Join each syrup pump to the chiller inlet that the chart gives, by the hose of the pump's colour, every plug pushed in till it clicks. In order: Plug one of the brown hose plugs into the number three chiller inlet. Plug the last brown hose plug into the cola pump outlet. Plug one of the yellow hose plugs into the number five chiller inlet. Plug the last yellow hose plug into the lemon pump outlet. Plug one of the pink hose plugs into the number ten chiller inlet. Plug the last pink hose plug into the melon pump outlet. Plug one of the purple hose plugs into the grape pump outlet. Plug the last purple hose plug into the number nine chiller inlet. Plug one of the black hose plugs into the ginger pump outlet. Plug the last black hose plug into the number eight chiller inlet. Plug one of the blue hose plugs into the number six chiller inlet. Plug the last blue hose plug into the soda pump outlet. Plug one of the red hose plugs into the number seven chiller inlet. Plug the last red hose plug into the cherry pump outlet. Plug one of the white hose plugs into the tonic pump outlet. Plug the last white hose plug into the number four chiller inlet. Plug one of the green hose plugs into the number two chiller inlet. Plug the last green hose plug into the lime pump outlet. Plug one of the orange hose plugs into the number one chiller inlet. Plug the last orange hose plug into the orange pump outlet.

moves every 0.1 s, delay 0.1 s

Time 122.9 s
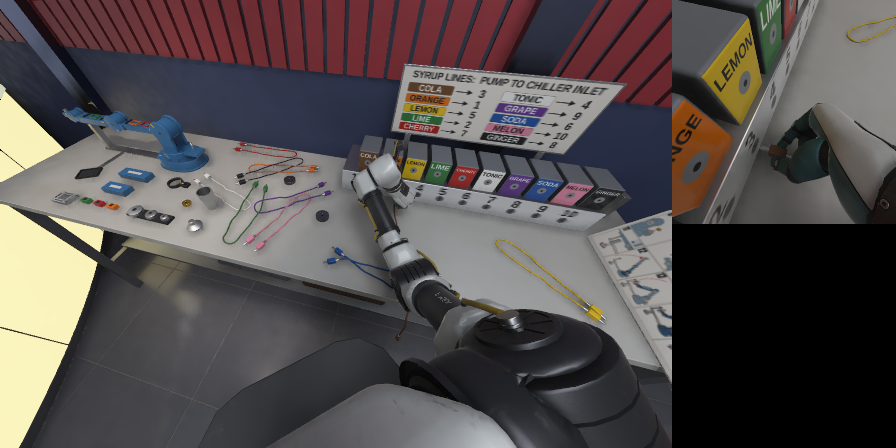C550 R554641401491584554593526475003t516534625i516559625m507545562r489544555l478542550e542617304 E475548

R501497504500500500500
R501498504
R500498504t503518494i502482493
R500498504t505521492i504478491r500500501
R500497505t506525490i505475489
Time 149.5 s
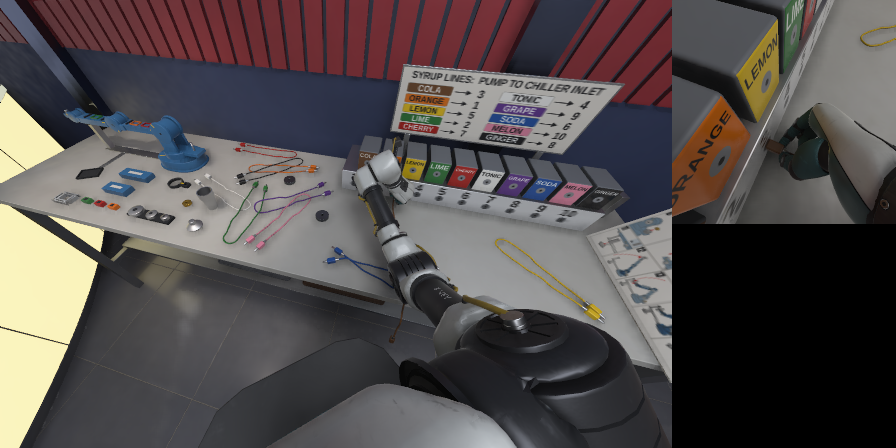C550 R553640406487584553594526481000t508543622i515564625m507545563r489543556l478542551e541615308 E475548

R502501493505487500500t507493501i501495499m500499504r501498506l502496504
R503501490504488500500t505486502i500501500m500499509r500498509l501498507
R501501491502492499500t504487501m500500505r500499507l500499506
R500498494501496499500i499503501l500500503
R500492495t500497500m500500502r500500502l500500502
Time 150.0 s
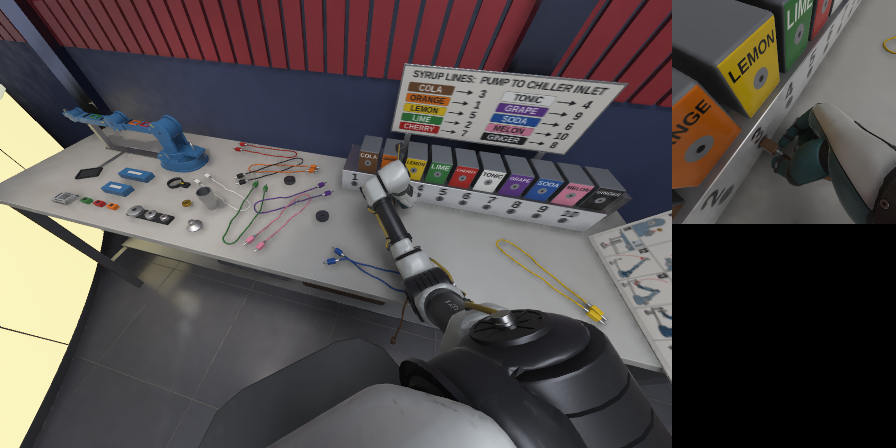C550 R554641402478581554596526499009t515530624i515564625m507543571r490541564l479539558e550620299 E475548

R503485491i499500500
R507477487t500501500i500499499
R508471483500498499500m499501502
R503470479501489494500
R495472476502478489500
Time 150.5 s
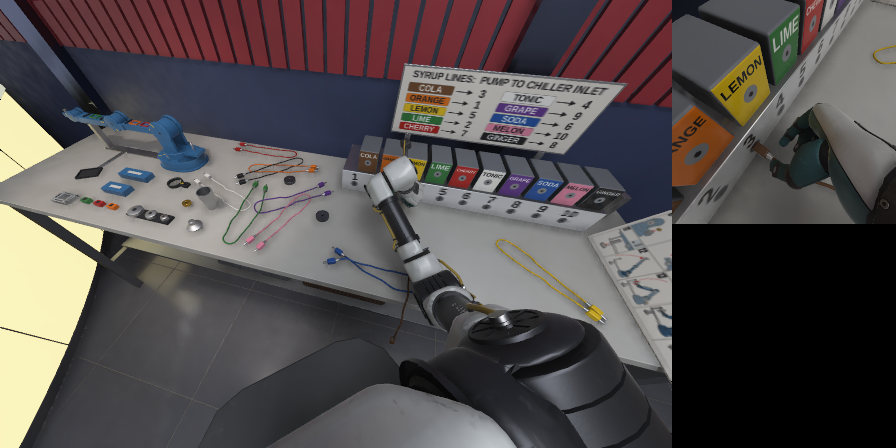C550 R556635398478581554597526500012t515528624i515566625m507543573r490541566l478539560e556619297 E475548

R485478472502470485500
R477483470502467485500
R475489470501469486500
R477493473500474489500
R486496483500484494500
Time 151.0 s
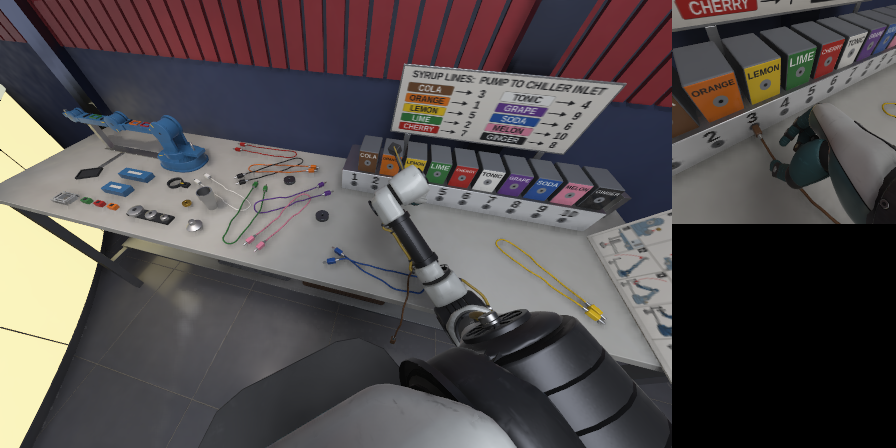C550 R549624384473585545589503546012t515528624i515566625m506544574r490541566l478539560e566623286 E475548

hold
R498499499
R499499500500500500500
hold
B501502496
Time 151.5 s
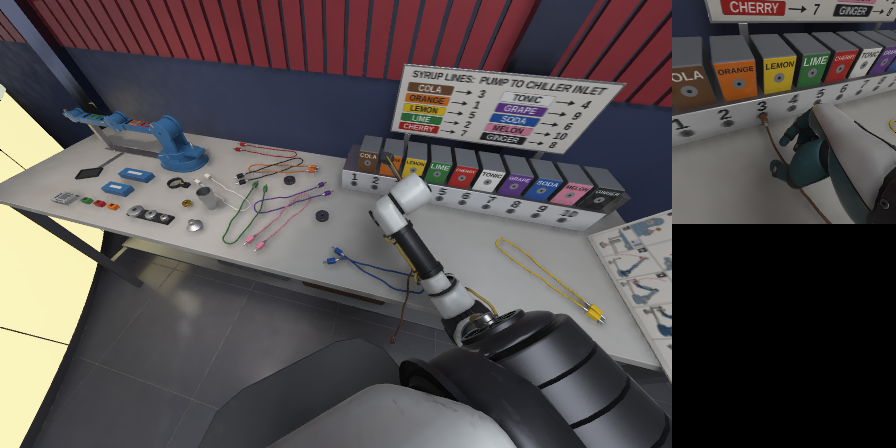C550 R545624379472587541581499558012t515528624i515566625m506544574r490541566l478539560e569623282 E475548

B505508485
B510518470
B515527454
B519534441
B522538432
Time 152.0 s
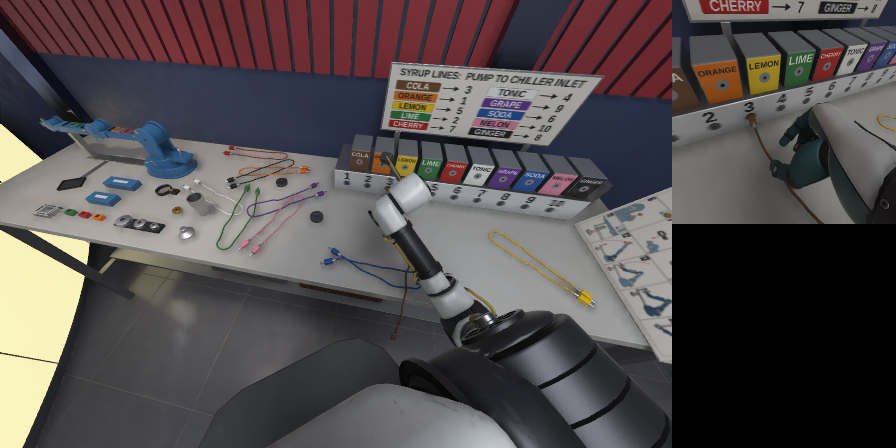C550 R544624379472587541581499558012t515528624i515566625m506544574r490541566l478539560e566623282 E475548

B524541427
B525541427
B523539431
B520535438
B516528451
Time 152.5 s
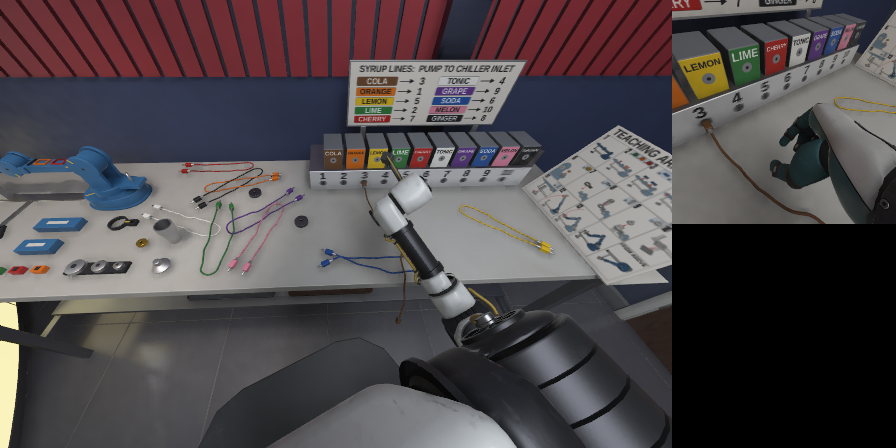C550 R545624380472587541581499558012t515528624i515566625m506544574r490541566l478539560e569623282 E475548

B511520464
B505510482
B502506489
B501511482
B501521466
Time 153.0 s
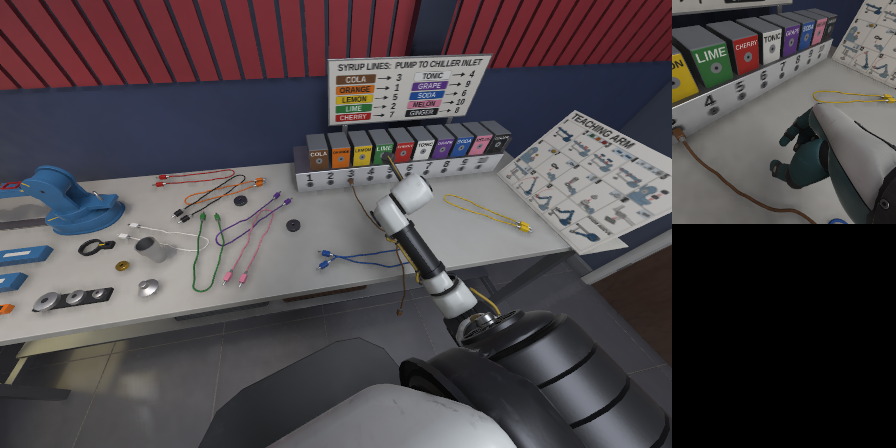C550 R546624380472587541581499558012t515528624i515566625m506544574r490541566l478539560e570623282 E475548

B502532451
B504540439
B505546430
B505548426
B505547427
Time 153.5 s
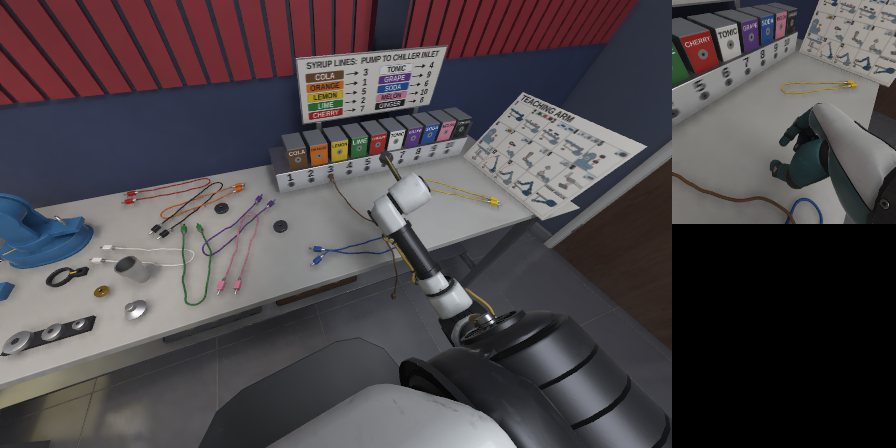C550 R544623379472587541581499558012t515528624i515566625m506544574r490541566l478539560e567624282 E475548

B505543432
B504538441
B502529454
B501520469
B501508486
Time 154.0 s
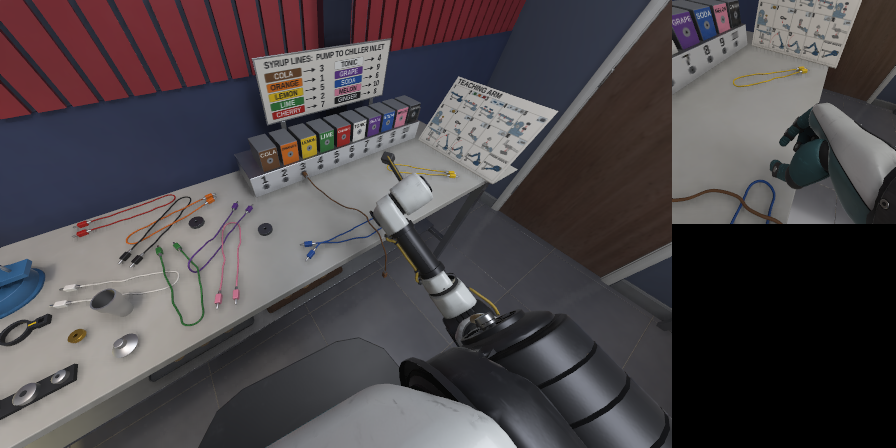C550 R546624380472587541581499558012t515528624i515566625m506544574r490541566l478539560e570623281 E475548

hold
hold
hold
hold
hold
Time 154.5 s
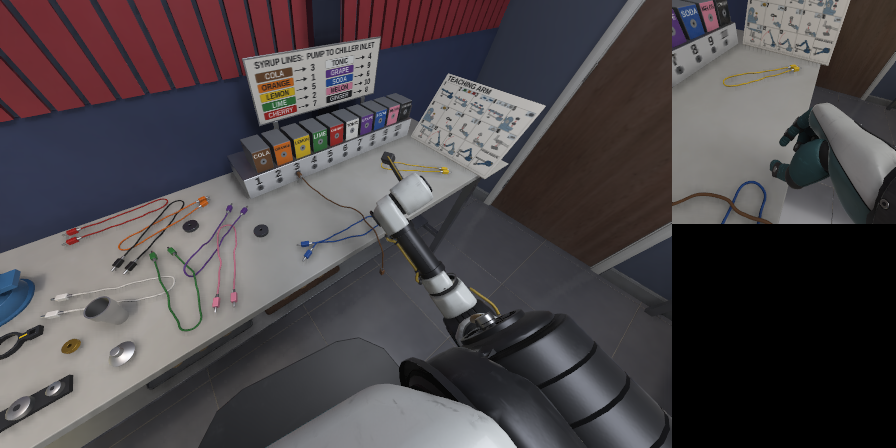C550 R545624379472587541581499558012t515528624i515566625m506544574r490541566l478539560e569623281 E475548

hold
hold
hold
R493499490499494497500
R484499479499487494500
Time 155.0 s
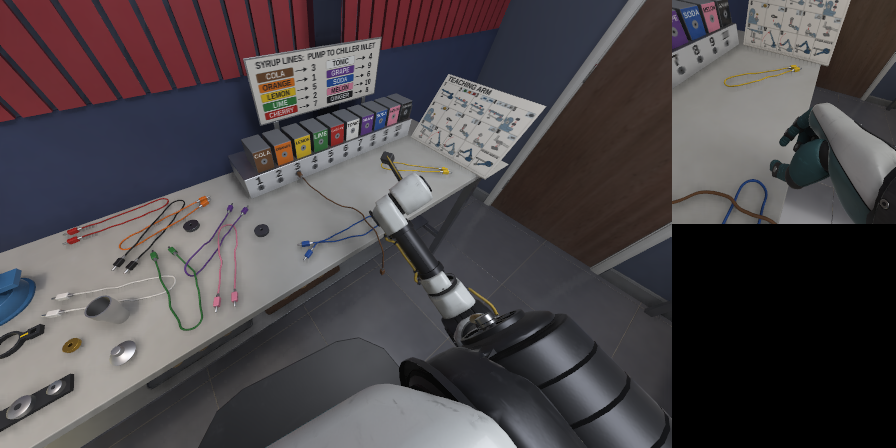C550 R545624380472587541581499558012t515528624i515566625m506544574r490541566l478539560e569623282 E475548

R476505467497479492500
R474513461494475490500
R478527462490476490500
R484536469489481492500
R490535480491487494500
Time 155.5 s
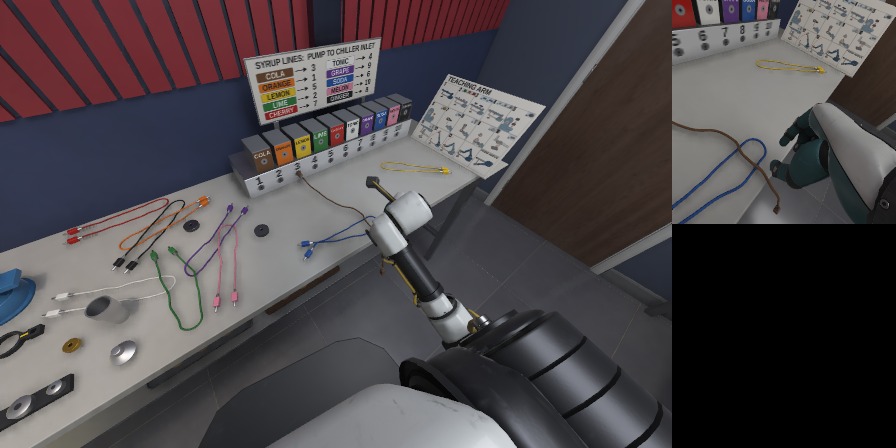C550 R536630364474593525558495582012t515528624i515566625m506544574r490541566l478539560e567628271 E475548

R494525489494492496500
R497513496497496498500
hold
hold
hold
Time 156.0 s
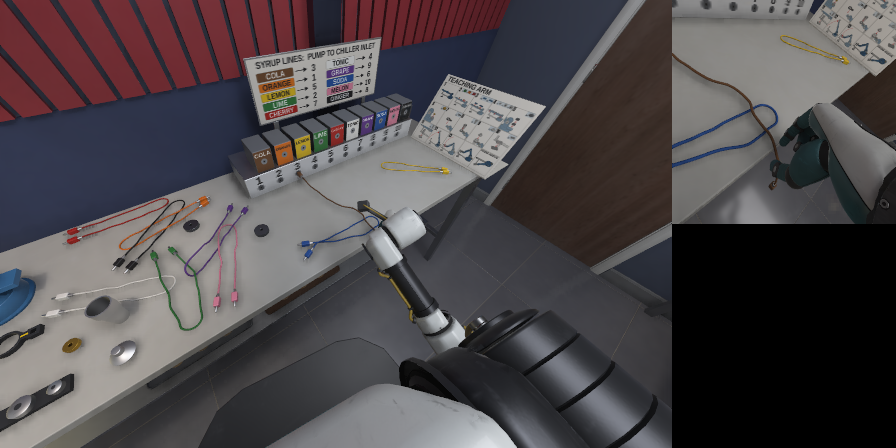C550 R533641358477597512546500589012t515528624i515566625m506544574r490541566l478539560e565630264 E475548

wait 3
R499499501
hold
hold
R499498499
hold
R502502500500504500500
R508509501500511500500
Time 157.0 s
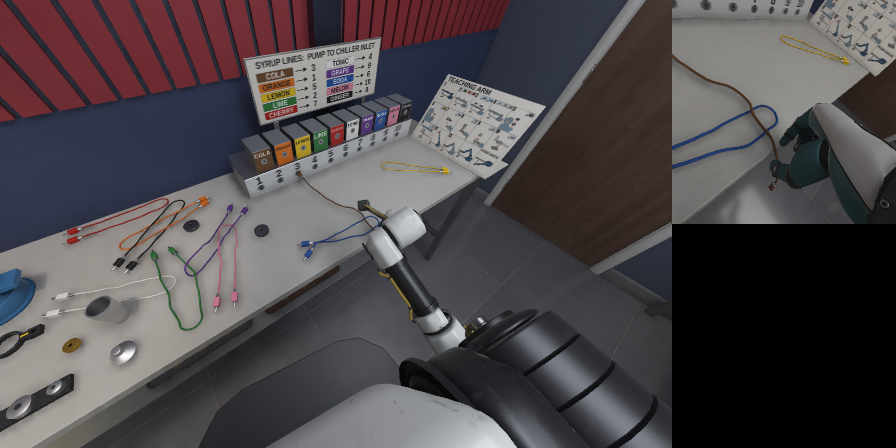C550 R533641358477597512546500589012t515528624i515566625m506544574r490541566l478539560e565630265 E475548

R509514501500516500500
R505516500500519500500
R500516499500515500500
R498516499
R499514499500502499500
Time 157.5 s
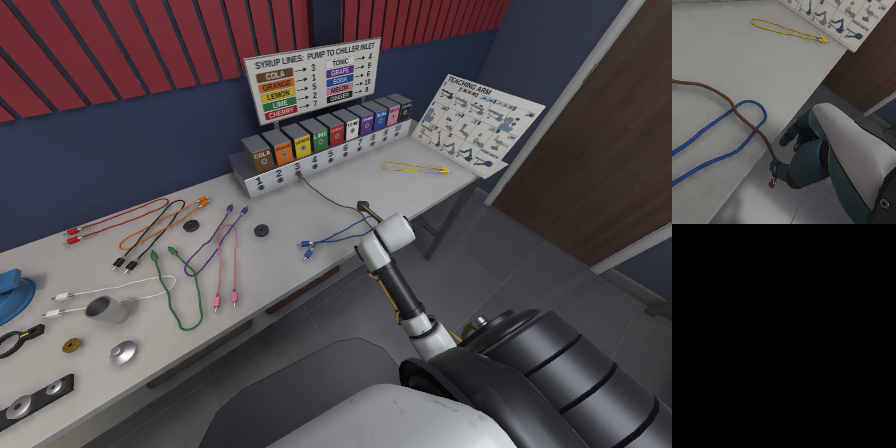C550 R536648359480596517566500575012t515528624i515566625m506544574r490541566l478539560e556633262 E475548

R500512500
R500508499
hold
hold
hold
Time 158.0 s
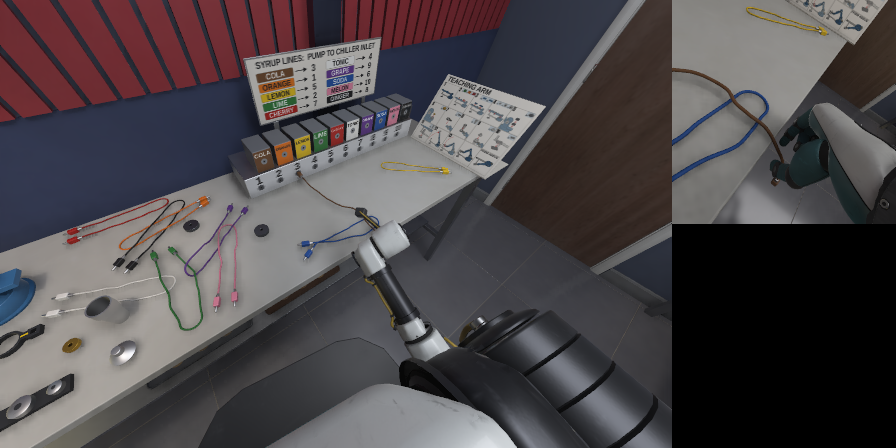C550 R537653359481597517567500574012t515528624i515566625m506544574r490541566l478539560e554634260 E475548

R499499500t500504500i500497500
hold
Rt500504500i500496500
Rt500503500i501496500
Rt500503500
Rt499503500i500496500
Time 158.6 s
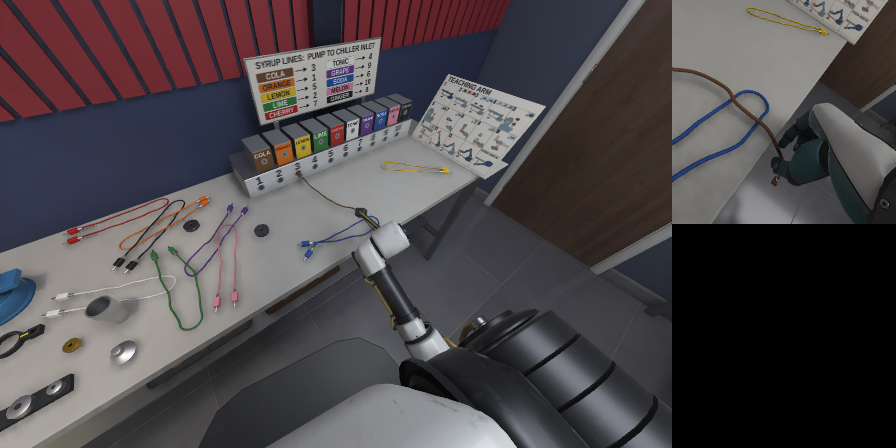C550 R537654359481597517567500574005t515533624i516562625m506544574r490541566l478539560e554634260 E475548

Rt500503500i500496500
Rt500504500i500496500
Rt500504500i500496500
Rt500504500i500496500
Rt500504500i501495500
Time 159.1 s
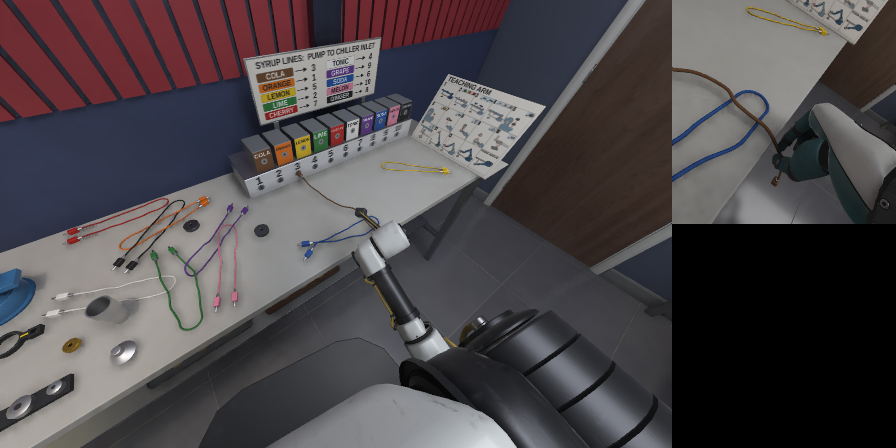C550 R537654359481597517567500574000t515538624i516556625m506544574r490541566l478539560e554634260 E475548

Rt500506500i501494500
Rt500507500i501494499
Rt500509499i501492498
Rt500508497
Rt501515494i503484494m500500498r500500498l501500498
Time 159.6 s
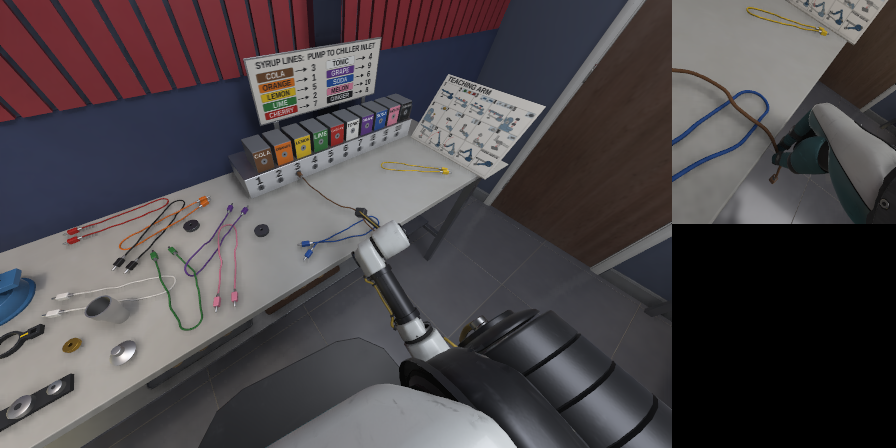C550 R537653359481597518567500574000t515539626i516554626m506544574r490541566l478539560e554634260 E475548

Rt502522491i504477491m501500497r500500497l501500497
Rt502525489i504476489m501500497r500500497
Rt502525490m500500497r500500497l501500497
Rm500500497r500500497
Rt502525490m500500497r500500497l501500498
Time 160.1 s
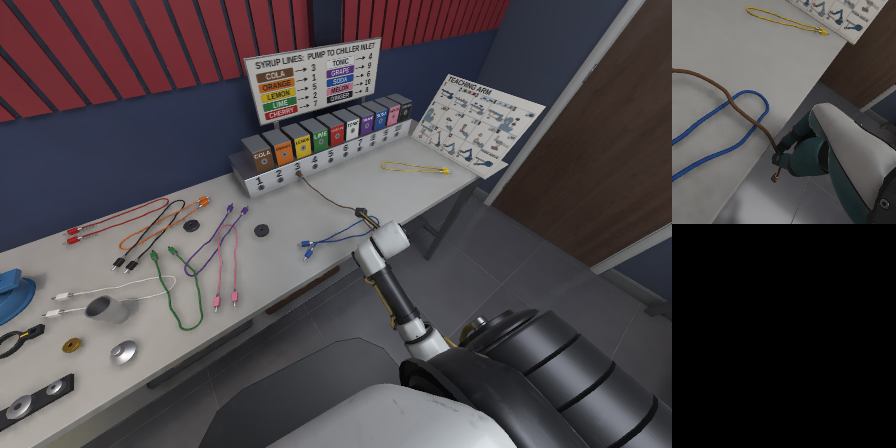C550 R537653359481597517567500574000t515539625i516553626m507544570r490540563l479539557e554634260 E475548

Rm500500497r500500497l500500498
Rm500500497l500500498
Rm500500497r500501497l500501498
Rm500500497l500501498
hold
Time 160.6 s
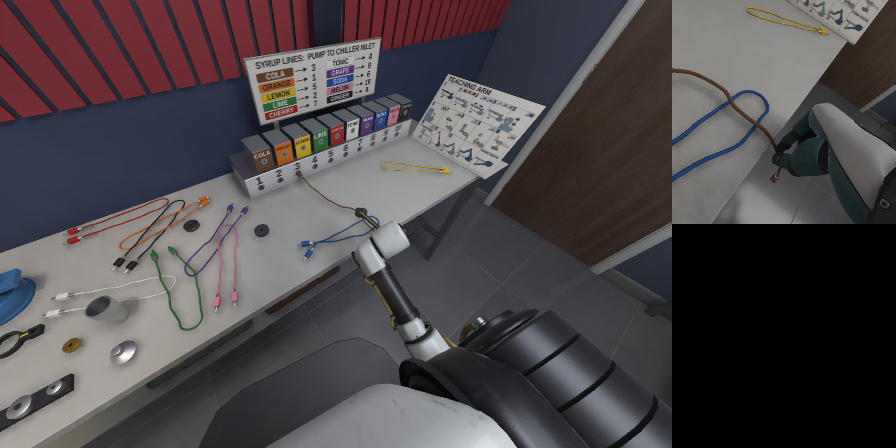C550 R537654359481597517567500574000t515539625i516553626m506544566r490540559l479539553e554634260 E475548

Rm500501498r500501499l500501499
hold
Rr499501499l500501499
Rr499501499
hold
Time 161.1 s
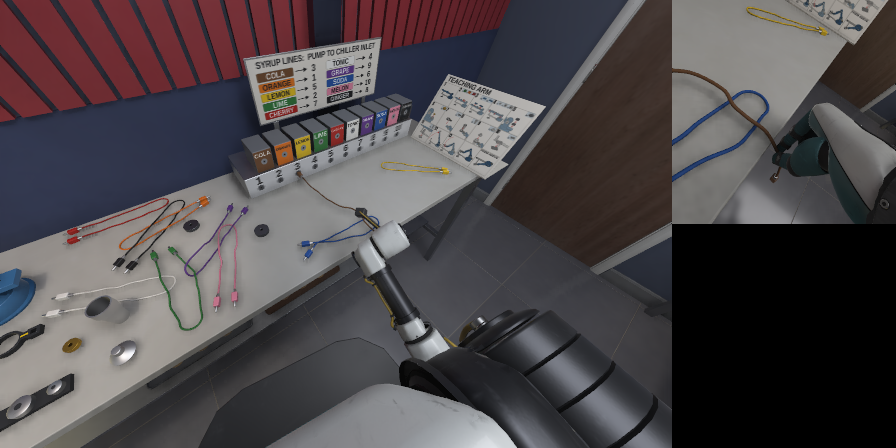C550 R537654359481597517567500574000t515539625i516553626m506545563r490542557l478541551e554634260 E475548

R499497499
R499489499
R499479500500499500500
R498467503500498500500
R496458507500497500500
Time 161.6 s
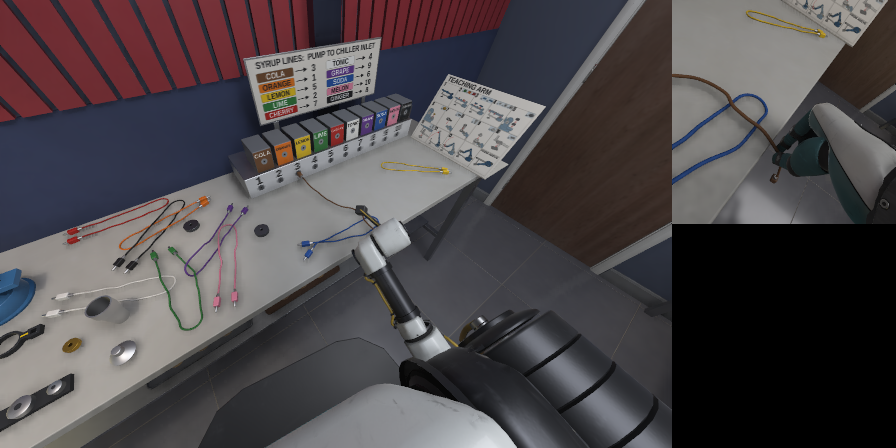C550 R537650359481597518567500574000t515539625i516553626m506545563r490542556l478541551e555633261 E475548

R493453511500496500500
R492453513500496500500
R491454515500497500500
R491456516499497500500
R491457520500496500500
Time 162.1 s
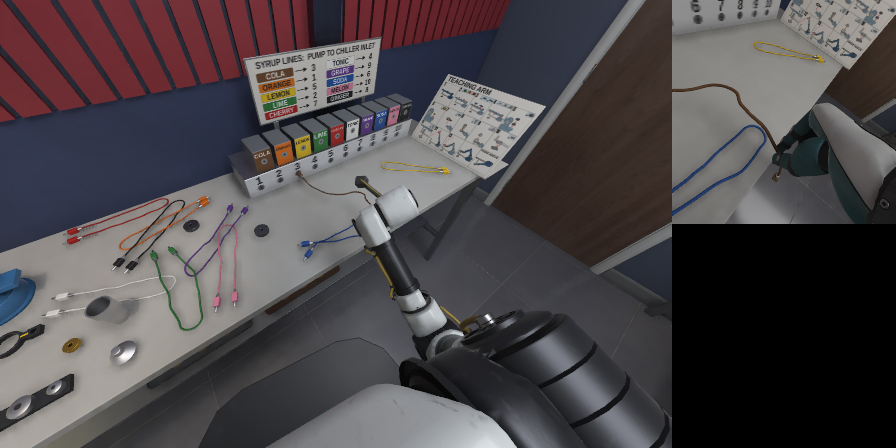C550 R534629364480597516563500578000t515539625i516553626m506545563r490542556l478541551e553630277 E475548

R491459523500496500500
R491464528500497500500
R489469533500497500500
R489477539500496500500
R488483542501496500500
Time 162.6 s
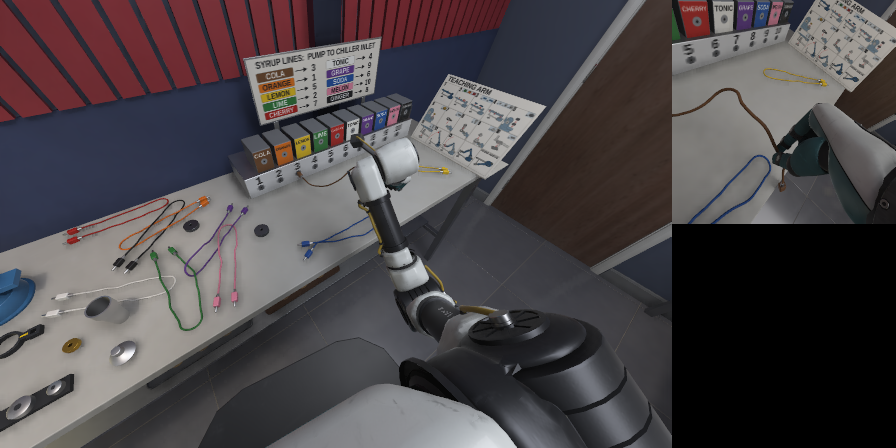C550 R530610377479597514558501582000t515539625i516553626m506545563r490542556l478541551e544622298 E475548

R489487543501497500500
R488490543501497500500
R488491544501497500500
R488494544501497500500
R487497544501497500500
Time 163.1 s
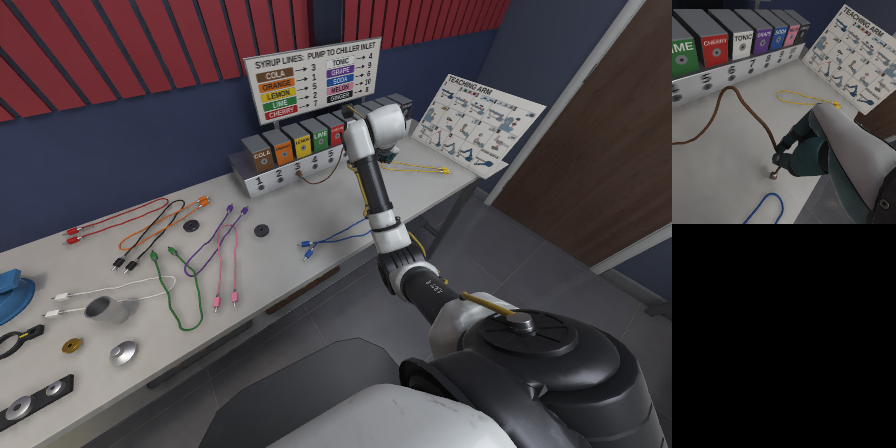C550 R524605399478597513552501585000t515539625i516553626m506545563r490542556l478541551e534610312 E475548

R486500544501497500500
R485501544501497500500
R486502542501497500500
R488502534502497500500
R492502522
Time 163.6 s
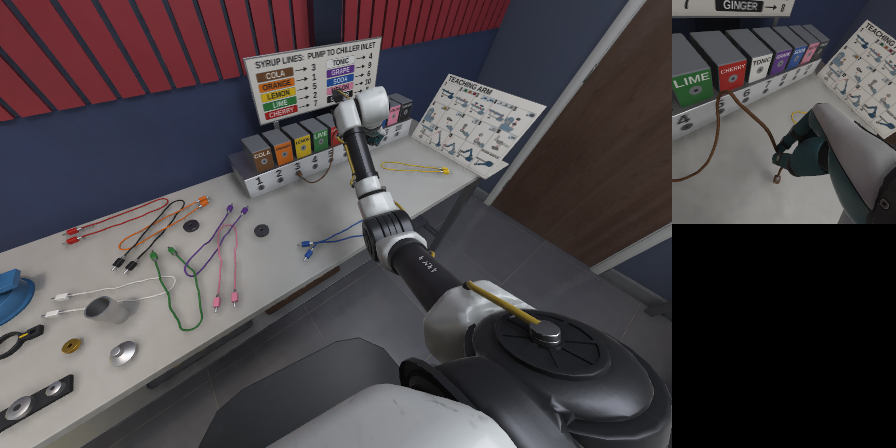C550 R518605422477597511547502588000t515539625i516553626m506545563r490542556l478541551e525594323 E475548

R496501511
R498499503
hold
hold
hold
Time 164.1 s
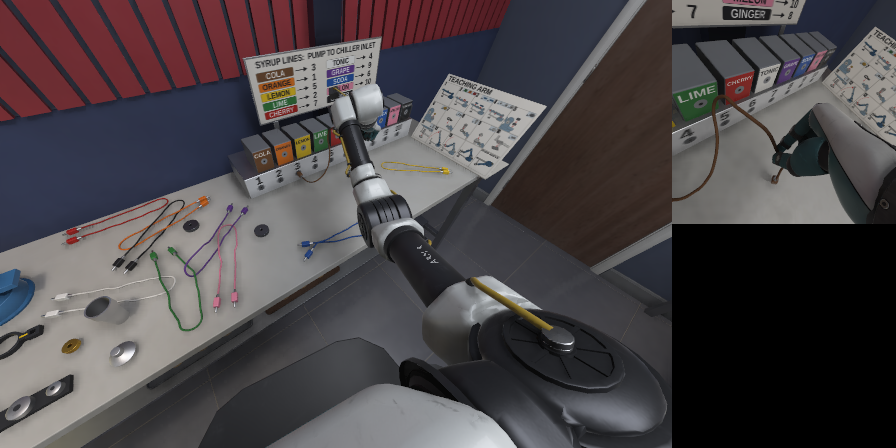C550 R516606428477597512546500589000t515539625i516553626m506545563r490542556l478541551e523588325 E475548

hold
hold
R500498497
hold
hold
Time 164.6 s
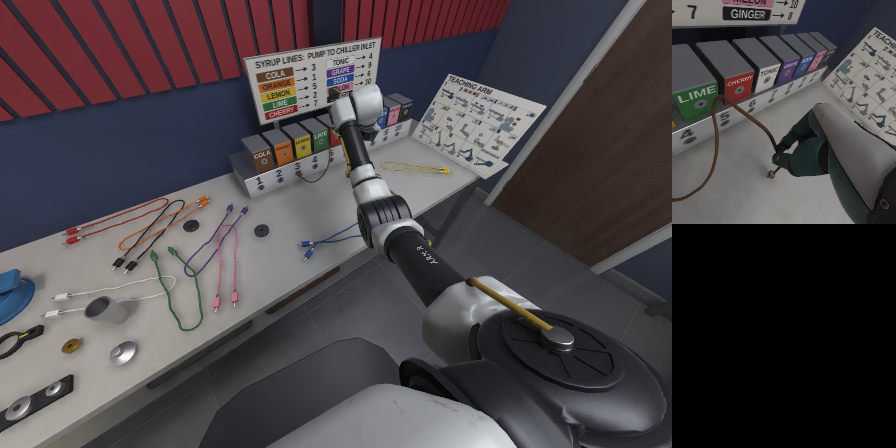C550 R516606428477597512546500589000t515539625i516553626m506545563r490542556l478541551e523589325 E475548

hold
hold
hold
hold
hold
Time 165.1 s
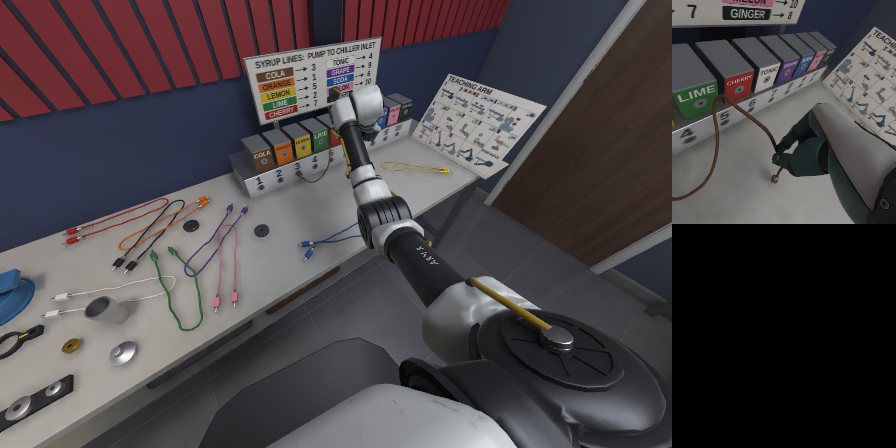C550 R516606428477597512546500589000t515539625i516553626m506545563r490542556l478541551e523589325 E475548

hold
hold
hold
hold
hold
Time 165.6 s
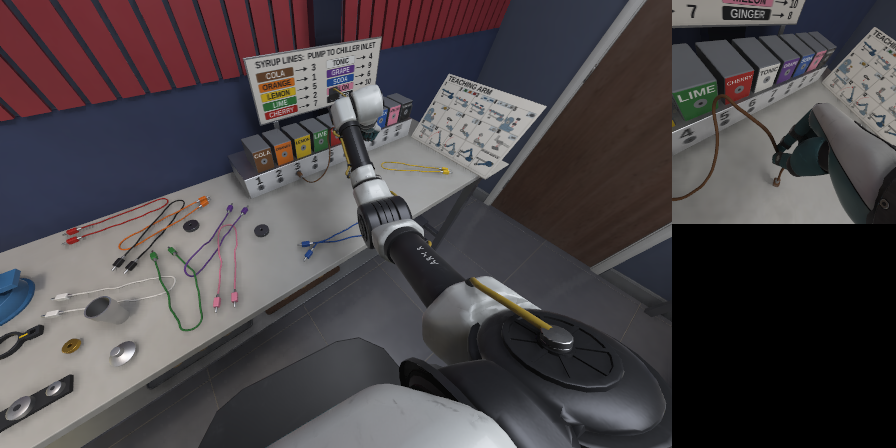C550 R516606428477597512546500589000t515539625i516553626m506545563r490542556l478541551e523589325 E475548

hold
hold
hold
hold
hold
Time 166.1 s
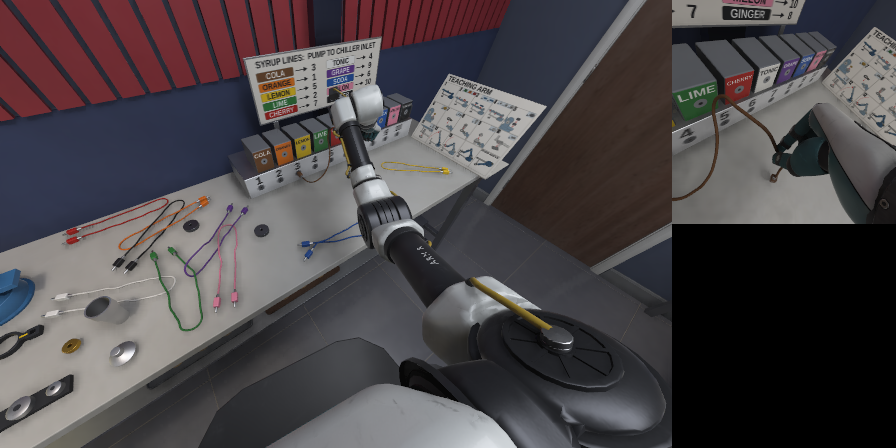C550 R516606428477597512546500589000t515539625i516553626m506545563r490542556l478541551e523589325 E475548

hold
hold
hold
hold
hold
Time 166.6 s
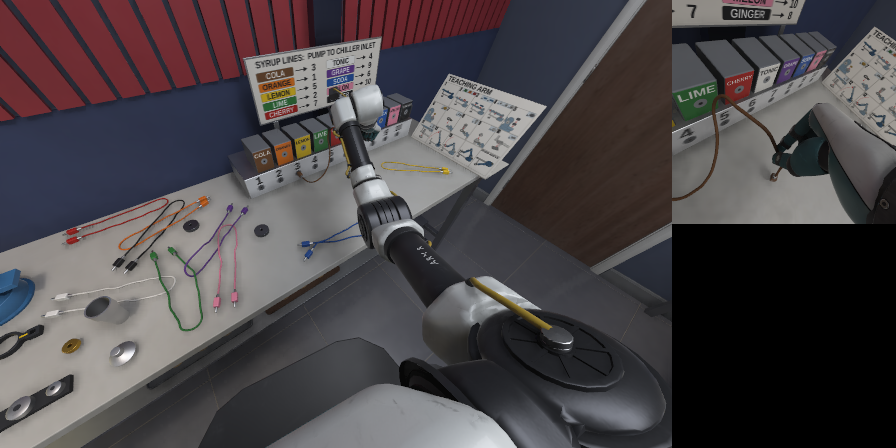C550 R516606428477597512546500589000t515539625i516553626m506545563r490542556l478541551e523589325 E475548

hold
hold
hold
hold
hold
